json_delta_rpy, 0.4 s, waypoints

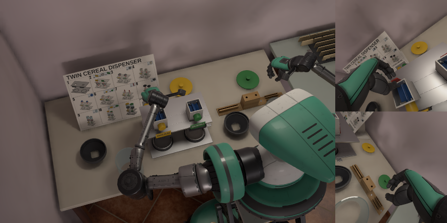R 467 -225 1005, -1 0 -100, 90 43 -1, 12, tips 15 33 125, 24 61 125, 7 60 125, -10 40 66, -21 39 59. L 479 319 1006, -3 1 -100, -100 -3 3, 12, tips 15 -34 124, 24 -60 125, 7 -60 125, -10 -41 62, -22 -39 56. Base. Camera -394 487 2464, 49 -12 -86, -28 -96 -2

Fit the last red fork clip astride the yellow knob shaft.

{"right": {"position": {"x": 0.0, "y": -0.1, "z": -0.2}, "thumb": {"thumb_x": 0.1, "thumb_y": 0.1, "thumb_z": 0.0}, "index": {"index_x": 0.0, "index_y": 0.5, "index_z": 0.3}, "middle": {"middle_x": 0.1, "middle_y": 0.4, "middle_z": -0.2}, "ring": {"ring_x": 0.0, "ring_y": 0.2, "ring_z": -0.4}, "little": {"little_x": 0.2, "little_y": 0.0, "little_z": 0.0}}, "left": {"position": {"x": 0.2, "y": -0.8, "z": 6.5}, "rotation": {"roll": -0.1, "pitch": 4.1, "yaw": -0.8}, "thumb": {"thumb_x": 0.1, "thumb_y": 0.3, "thumb_z": 0.0}, "index": {"index_x": -0.2, "index_y": -0.3, "index_z": 0.0}, "middle": {"middle_x": 0.0, "middle_y": 0.6, "middle_z": 0.0}, "ring": {"ring_x": 0.0, "ring_y": 1.2, "ring_z": 3.5}, "little": {"little_x": 0.0, "little_y": 0.1, "little_z": 2.9}}}
